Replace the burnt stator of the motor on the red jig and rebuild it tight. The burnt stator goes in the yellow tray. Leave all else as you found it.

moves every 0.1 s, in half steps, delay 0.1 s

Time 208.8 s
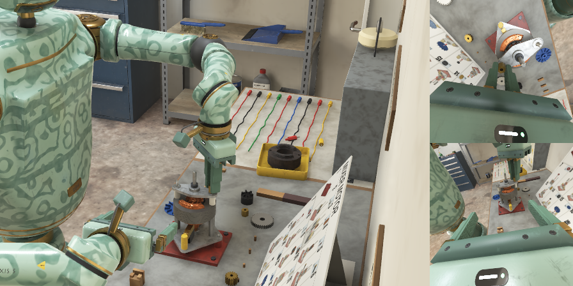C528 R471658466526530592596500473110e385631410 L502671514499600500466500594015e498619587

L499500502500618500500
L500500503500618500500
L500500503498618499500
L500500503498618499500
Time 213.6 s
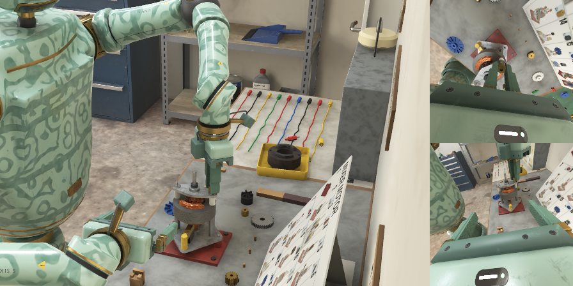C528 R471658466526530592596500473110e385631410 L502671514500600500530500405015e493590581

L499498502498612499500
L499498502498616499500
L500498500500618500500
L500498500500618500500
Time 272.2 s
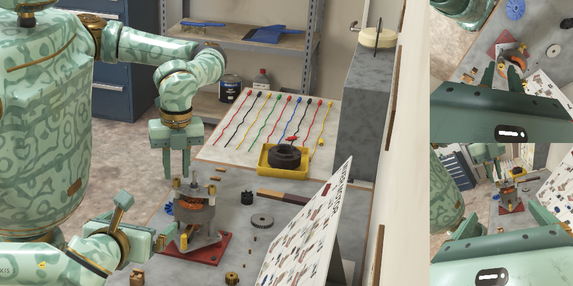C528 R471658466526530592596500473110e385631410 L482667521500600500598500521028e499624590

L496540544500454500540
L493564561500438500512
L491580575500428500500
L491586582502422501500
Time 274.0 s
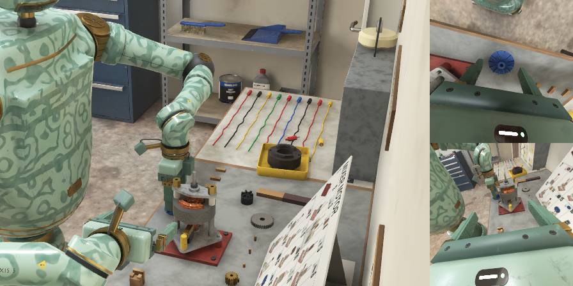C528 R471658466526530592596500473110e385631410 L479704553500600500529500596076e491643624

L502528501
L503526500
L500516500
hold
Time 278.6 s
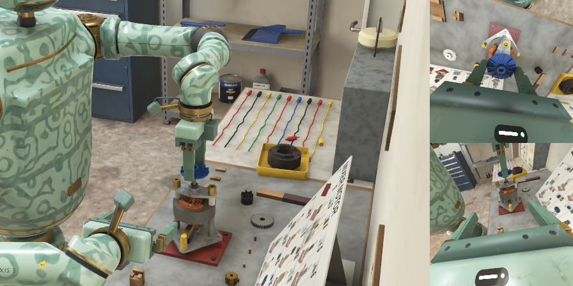C528 R471658466526530592596500473110e385630410 L492662517500600500529500596060e499613589

L499508502
L499510502
L500510500
L500510500
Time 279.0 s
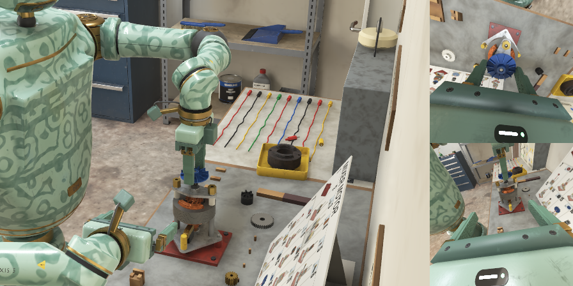C528 R471658466526530592596500473110e385630410 L492664517500600500529500596060e499615589

L499508502
L499510502
L500510500
L500508500
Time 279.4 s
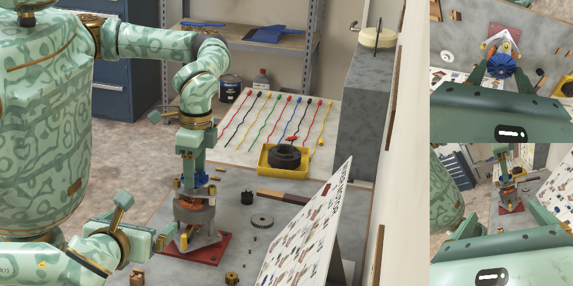C528 R471658466526530592596500473110e385630410 L492667517500600500529500596060e499617589

L500508500
L499508502
hold
hold
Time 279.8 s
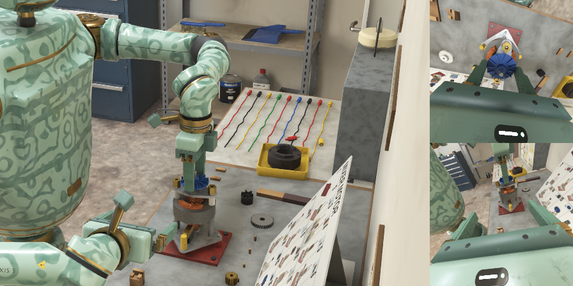C528 R471658466526530592596500473110e385630410 L492669517500600500529500596060e499618589

hold
L500504500
L500508500
L500514500
L500520500
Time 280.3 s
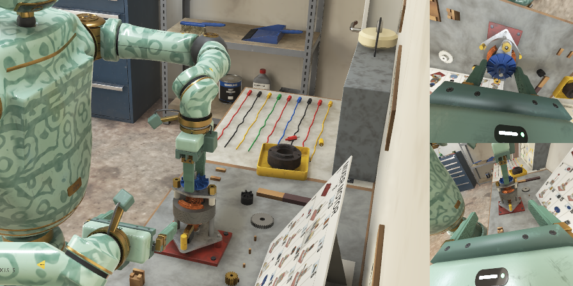C528 R471658466526530592596500473110e385630410 L492669517500600500529500596060e499619589

L500524500
L500526500
L500528500
L502526501
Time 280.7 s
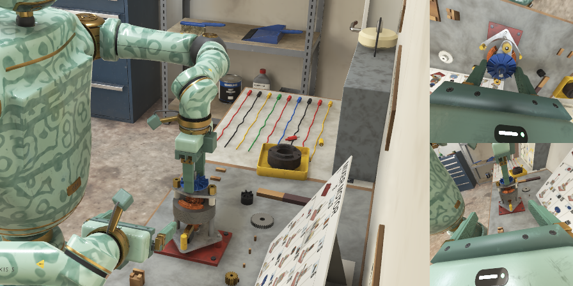C528 R470658466526530592596499473110e386630410 L492669517500600500529500596061e499619589

L502520501
L502510501
L500502500
L500494500
hold
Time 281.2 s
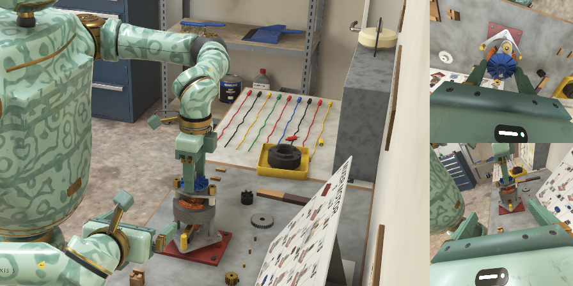C528 R471658466526530592596500473110e385631410 L492669517500600500529500596061e499619589

hold
L500494500
hold
hold
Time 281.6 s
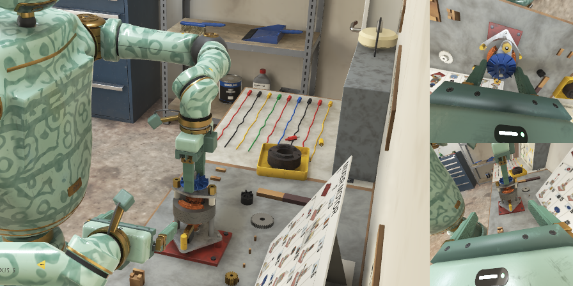C528 R471658466526530592596500473110e385630410 L492669517500600500529500596061e499618589

L499498502
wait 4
L499498502
hold
hold
L499498502500500500515
hold
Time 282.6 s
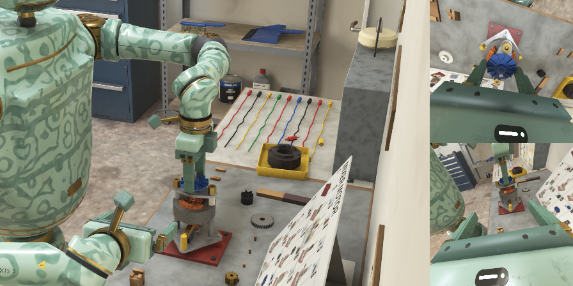C528 R471658466526530592596500473110e385630410 L492669517500600500529500596075e499619589

hold
L500490500
L500476500
L500458500
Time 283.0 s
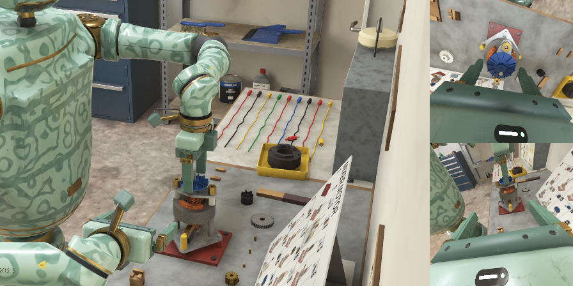C528 R471658466526530592596500473110e385630410 L492667517500600500529500596076e499617589

L500444503
L504450508501494498500
L512470518500482500470
L523492536500464500500
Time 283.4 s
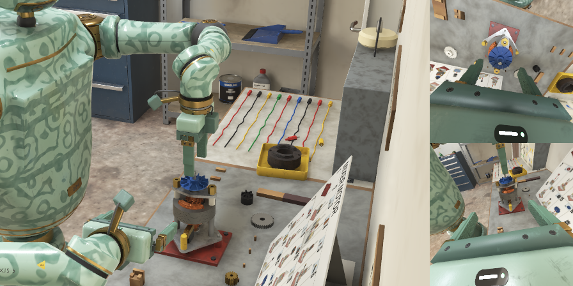C528 R471658466526530592596500473110e385630410 L494657519500600500524500597061e499609591

L535508554500446500500
L550518572500430500500
L561524587500416500500
L565526595500408500500
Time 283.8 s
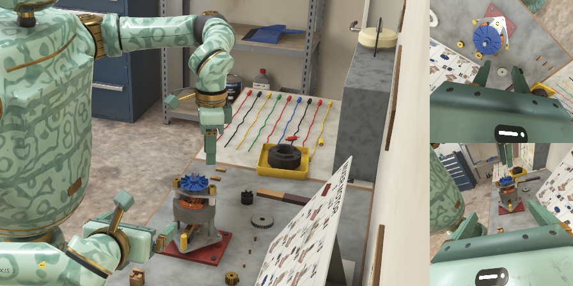C528 R471658466526530592596500473110e385631410 L502660530500600500483500598046e500608601

L565524595500406500500
L565526592500402500500
L561532587500400500500
L550542575502416501500
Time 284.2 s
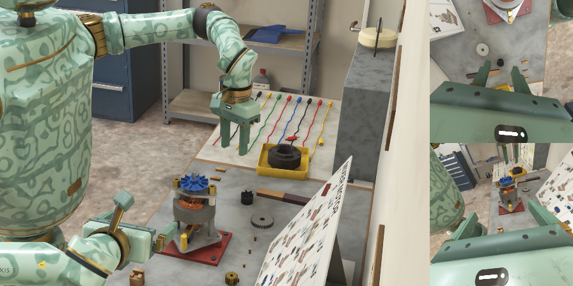C528 R471658466526530592596500473110e385630410 L518667552500600500417500555046e497608622

L538552557500442500500
L525572537500468500500
L515594523500488500500
L508604513
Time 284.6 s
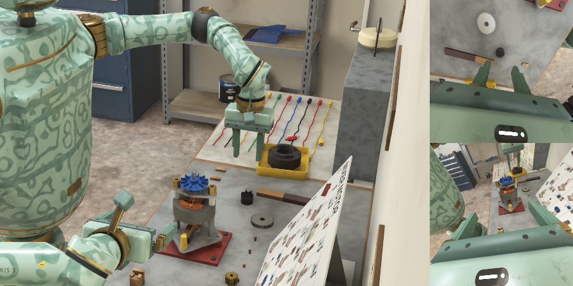C528 R471658466526530592596500473110e385630410 L524682562500600500404500529046e495616627

L504596505
L500574500
L498548499
L498524499
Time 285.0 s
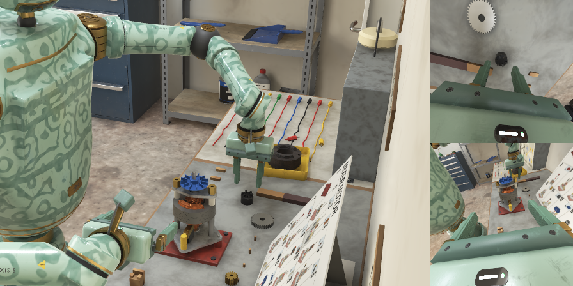C528 R471658466526530592596500473110e385630410 L524698562499600500404499530046e495624626

L498510499
hold
hold
hold
L500506500
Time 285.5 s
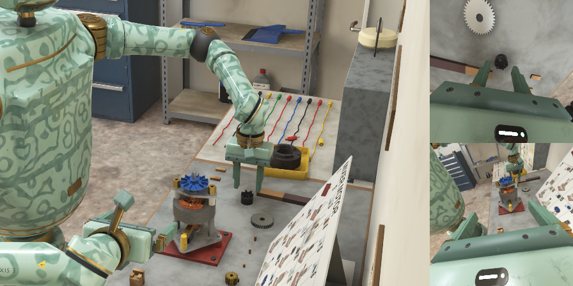C528 R471658466526530592596500473110e385630410 L524700562500600500405500530046e495626626

L500516500
L497526500
L497532500
L500530500
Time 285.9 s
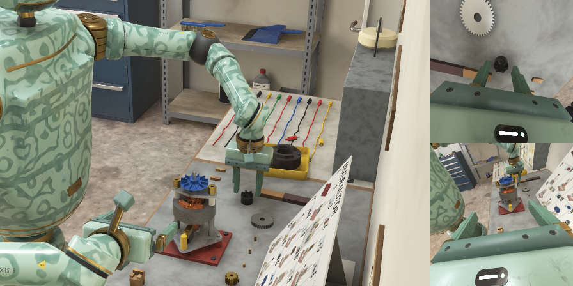C528 R471658466526530592596500473110e385630410 L524704562500600500405500530046e495627625

L500522500
L499510502
L499502502
hold
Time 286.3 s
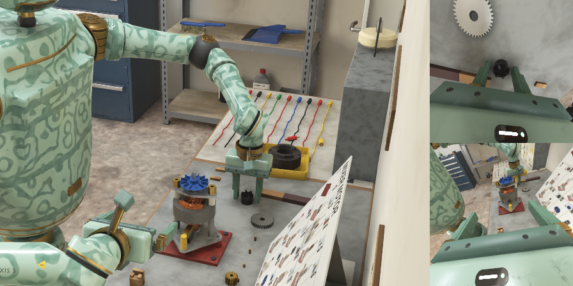C528 R471658466526530592596500473110e385630410 L524708562500600500405500530046e495630624

hold
hold
L500500500
L500500500500500500466
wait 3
L500498500
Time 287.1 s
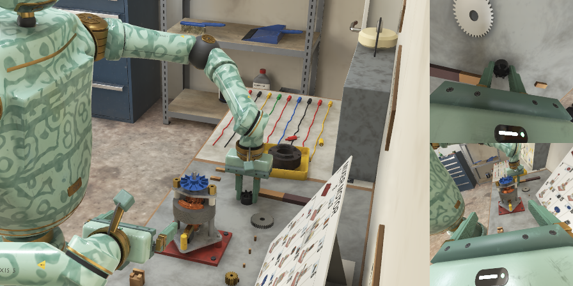C528 R471658466526530592596500473110e385630410 L524708562500600500405500530031e495630624

L500488500
L500472500
L498446499
L497422498
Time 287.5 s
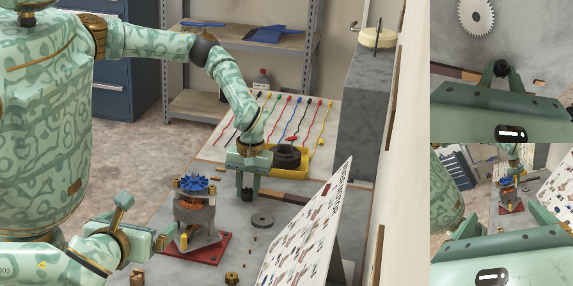C528 R471658466526530592596500473110e385631410 L524703562500600500405500530031e495627625

L491402489
L482394477500496500500
L474400464502480501500
L466412454502458501500
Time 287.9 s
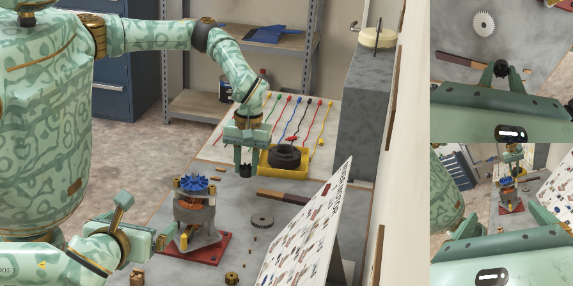C528 R471658466526530592596500473110e385630410 L522684559501600500404501527031e496619626

L457426440499432502500e510430455
L449436430499412502500
L443440421499406502500
L438446414499410502500
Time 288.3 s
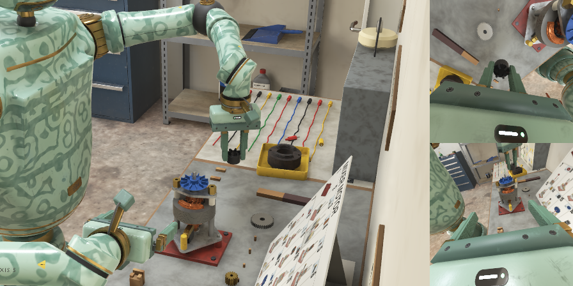C528 R471658466526530592596500473110e385630410 L513669545500600500403500474031e497604617

L436448413499412502500
L438448414499414502500
L443452421499422502500
L451460434500434500500
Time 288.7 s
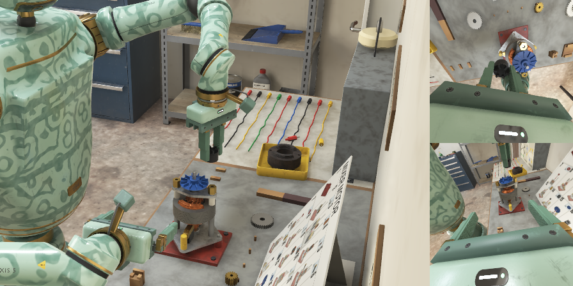C528 R471658466526530592596500473110e386630410 L500658527500600500438500422031e496589600

L465472453500448500500
L476488468499462502500
L487506481499478502500
L494520491
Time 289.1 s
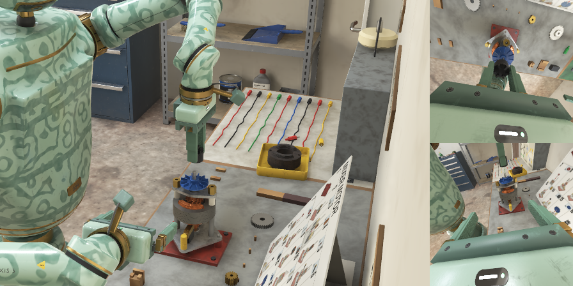C528 R471658466526530592596500473110e386630410 L493653518500600500468500405031e491581588

L497524498
L497522500498502499500
L499512502
L500504500
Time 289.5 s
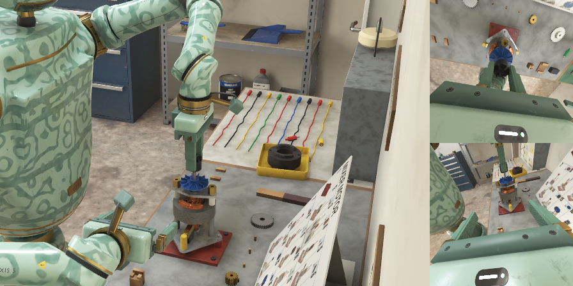C528 R471658466526530592596500473110e385630410 L492658517500600500469500405031e492583587

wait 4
L499498502
hold
L499504502
L499508502
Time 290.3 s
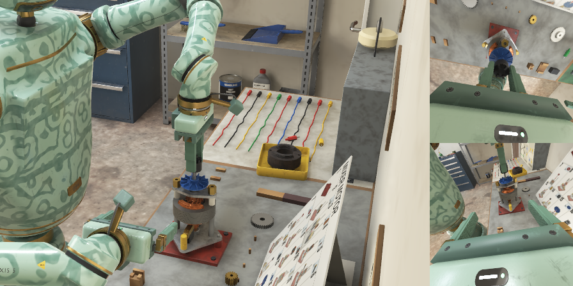C528 R471658466526530592596500473110e385630410 L492658517500600500469500405031e492583587

L499510502
L500510500
L498510499
L497510500
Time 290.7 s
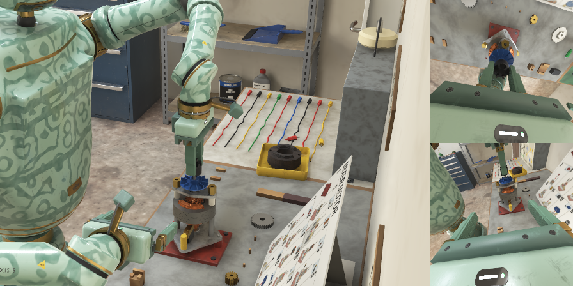C528 R471658466526530592596500473110e385630410 L492661517500600500469500405031e492584586

L499510502
L500510500
L500510500
L499508502
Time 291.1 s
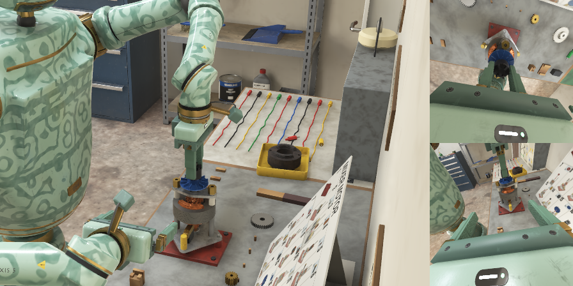C528 R471658466526530592596500473110e385630410 L492663517500600500469500405031e493585586

L499504502
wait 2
L500504500
L500510500
L499516502
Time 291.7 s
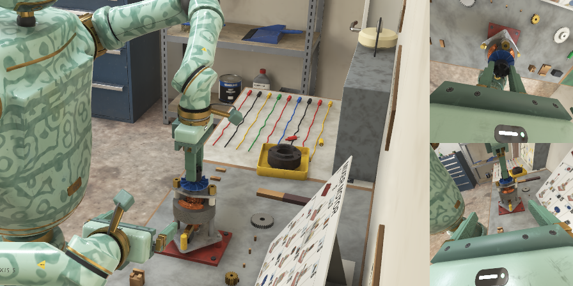C528 R471658466526530592596500473110e385630410 L492664517500600500469500405031e493586586

L499520502
L499526502
L499530502
hold
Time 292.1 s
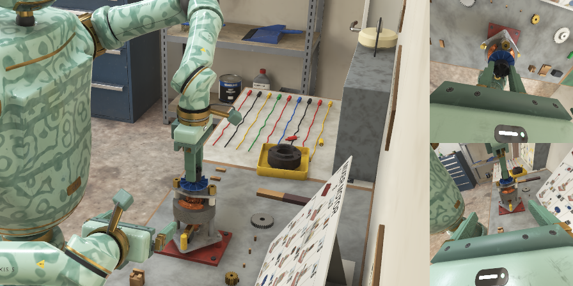C528 R470658466526530592596500473110e386630410 L492664517501600500469500405031e493586586

hold
L500520500
L500512500
L500502500
L499496502
L499494502
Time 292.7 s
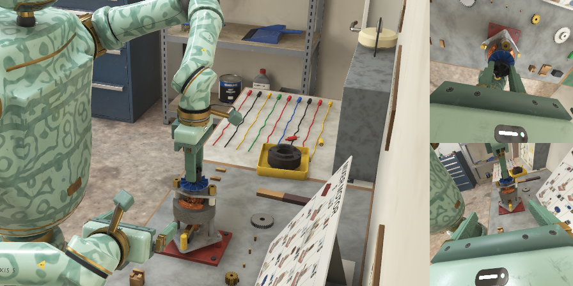C528 R471658466526530592596500473110e385630410 L492664517500600500469500405031e493586586

hold
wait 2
L499498502
hold
hold
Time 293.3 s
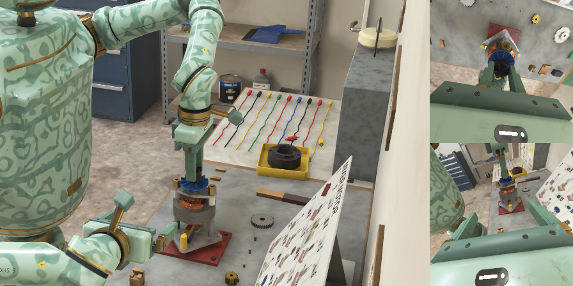C528 R471658466526530592596500473110e385630410 L492664517500600500469500405031e493586586

hold
L500498500500500500515
hold
L497498500
hold
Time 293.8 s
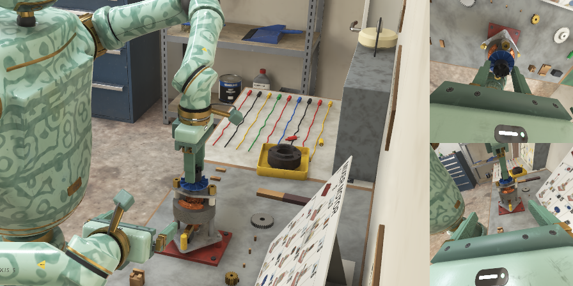C528 R471658466526530592596500473110e385630410 L492664517500600500469500405046e493586586

hold
L499488502
L499472502
L501454506
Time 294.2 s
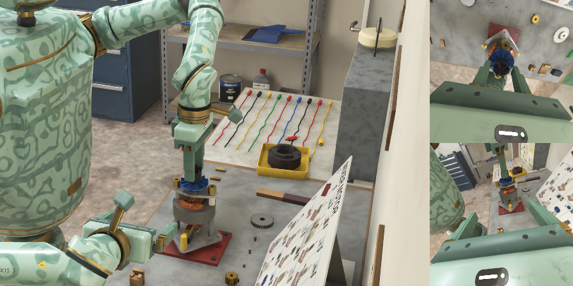C528 R471658466526530592596500473110e385630410 L492662517500600500469500405046e493586586

L502444514500500500540
L506450541500500500540
L512464572500500500540
L518472599502500501531
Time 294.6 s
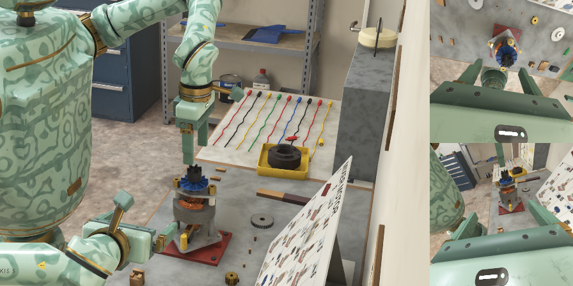C528 R471658465526530592596500473110e385630410 L494651525500600499469500405088e491579596

L521472615
L520472614
L516474605
L513484582
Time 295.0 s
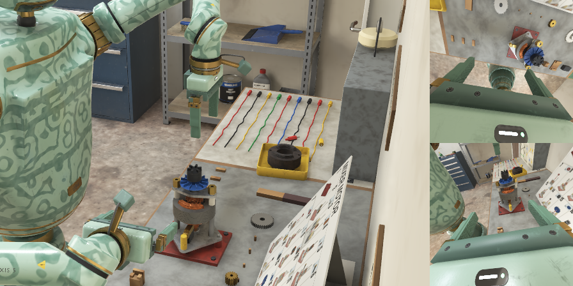C528 R471658466526530592596500473110e385630410 L498646546500600500469500405110e489578614

L510494559
L506508533
L503516517
L501514506
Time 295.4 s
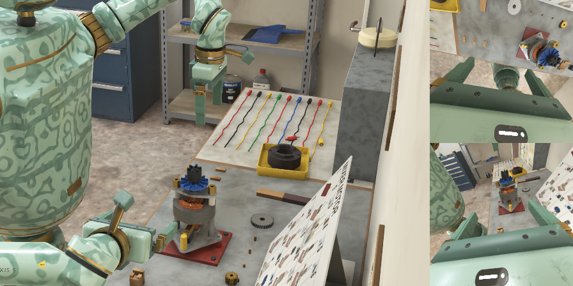C528 R471658466526530592596500473110e385630410 L499646557500600500469500405110e487579627

hold
hold
hold
hold
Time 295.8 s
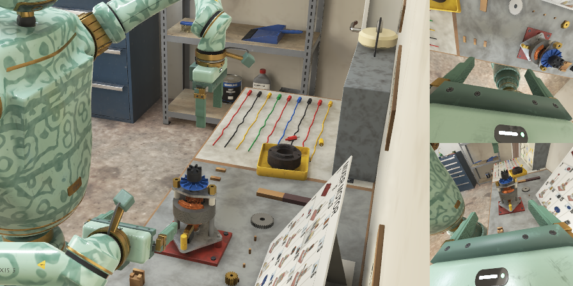C528 R471658466526530592596500473110e385630410 L500647557500600500469500405110e487580627

hold
hold
hold
hold
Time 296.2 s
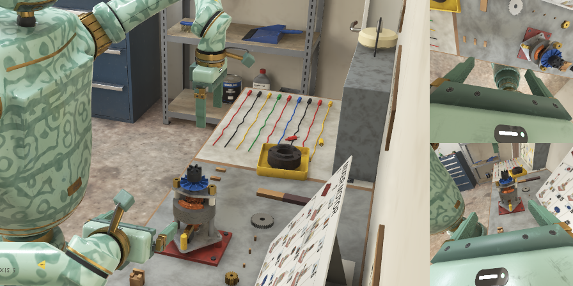C528 R471658466526530592596500473110e385630410 L500647557500600500469500405110e487580627

hold
hold
hold
hold
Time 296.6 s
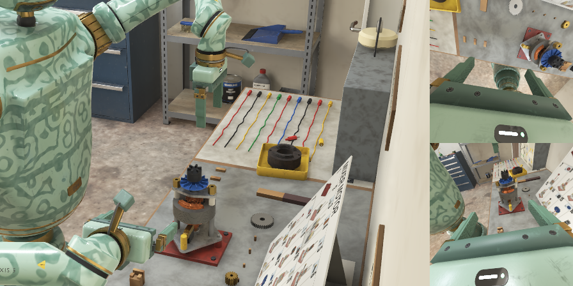C528 R471658466526530592596500473110e385630410 L500647557500600500469500405110e487580627

done
